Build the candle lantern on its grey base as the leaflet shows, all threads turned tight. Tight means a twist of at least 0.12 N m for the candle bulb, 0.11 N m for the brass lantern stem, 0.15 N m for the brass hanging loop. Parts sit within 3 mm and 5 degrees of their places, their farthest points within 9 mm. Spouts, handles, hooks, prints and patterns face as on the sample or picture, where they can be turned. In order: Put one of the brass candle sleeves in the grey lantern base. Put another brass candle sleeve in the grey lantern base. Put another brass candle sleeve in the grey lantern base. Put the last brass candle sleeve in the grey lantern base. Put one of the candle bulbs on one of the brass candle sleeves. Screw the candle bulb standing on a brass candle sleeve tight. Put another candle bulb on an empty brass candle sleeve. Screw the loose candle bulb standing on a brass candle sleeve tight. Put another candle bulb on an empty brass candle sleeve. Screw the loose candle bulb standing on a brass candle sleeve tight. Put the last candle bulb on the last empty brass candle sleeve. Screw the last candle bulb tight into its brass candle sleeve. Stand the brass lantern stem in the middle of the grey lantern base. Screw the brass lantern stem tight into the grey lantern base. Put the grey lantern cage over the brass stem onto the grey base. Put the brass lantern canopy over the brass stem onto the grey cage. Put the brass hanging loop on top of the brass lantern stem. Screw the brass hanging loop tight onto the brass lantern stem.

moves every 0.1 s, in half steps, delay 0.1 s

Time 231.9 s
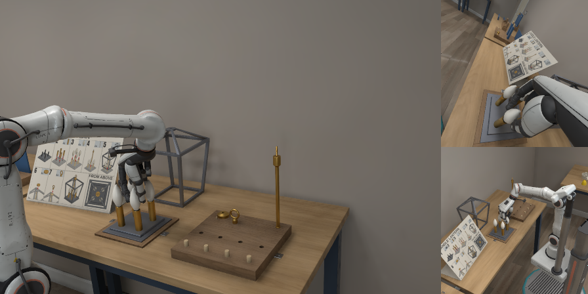C518 R421646568500600499444501583004t505547677i538582678m510563598r486558589l469558579e375565469

Rt502506499i499494498
Rt496500499i503501499
Rt495497500i504503500
Rt500494500i500506500
Rt509491500i492509500
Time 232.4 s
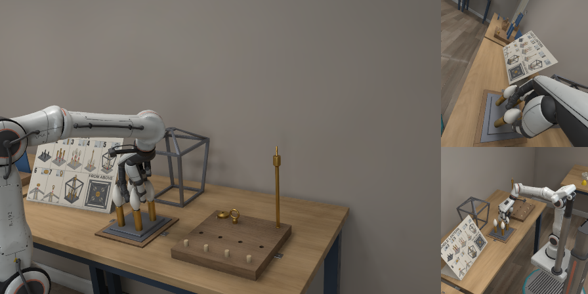C518 R421646568500600498444501583005t501547676i541584677m510563598r486558589l469558579e375565469

Rt517491500i484509500
Rt518493500i483506500
Rt498501500i501499500m500500501
Rt503500500i497502500m499499506r500500503l500499502
Rt504500500i496502500m499499507r500498504
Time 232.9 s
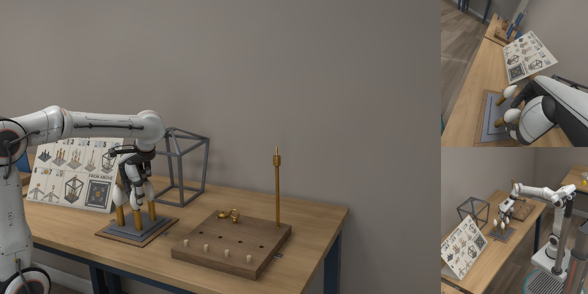C518 R421646568500600499444501583020t518537676i526594678m510563599r486558589l469558579e375565469

Rt508504500i492504500r500499505l501498505
Rt503505500i496498500
hold
Rt501499500i500496500
Ri500495500
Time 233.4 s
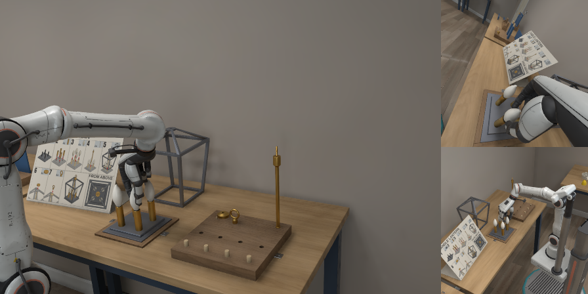C518 R421646568500600499444501583017t521540677i521595678m509562605r486557594l470556585e375565469

Ri500495500
Ri500495500
Rt500503499i500497499
Rt501514497i502488496m500500497r500500497l500500498
Rt502524494i504479493m500499495r500500496l501500496
Rt502527492i504474491r500500496
Rm500500495r500500496l501501496
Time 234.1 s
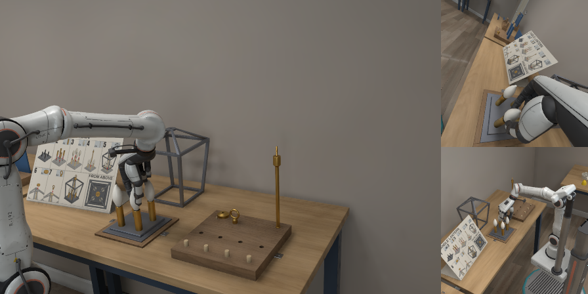C518 R421647568500600499444501583014t522541676i522590678m509562603r486557592l470556583e375565469

R500498498500502500500t503526492m500500495r500500496l501501496
R500498498500526500500r500500496
R500500498500558500500m500500496r500501496l500501497
R500500498502570500500m500500496r500501496l500501497
R500500498502568498500
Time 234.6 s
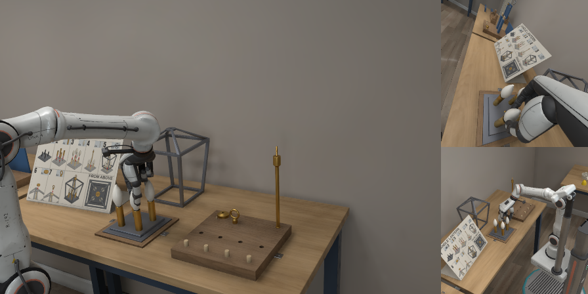C518 R421647568499600498470502595013t521541676i522589677m509562595r486557585l470557577e368565462

R498500498500562498500m500500496r499501496l500501497
R498500498500554498500
R498500498502552498500m500501497r499502498l500501498
R498500496500550498500
R498500498500546498500m500502498r500502499l500501499
